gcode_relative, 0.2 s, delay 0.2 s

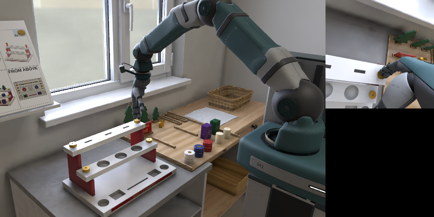R 46 -572 1027, 31 49 -82, -41 -70 -58, 96, tips 15 -12 123, 23 107 124, 7 106 125. Base. Camera 763 198 1439, -70 -63 -35, -68 73 3

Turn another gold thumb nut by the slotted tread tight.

G91 G1 X5.7 Y-16.6 Z0.0 A-0.3 B-0.2 C-24.3 S96.0
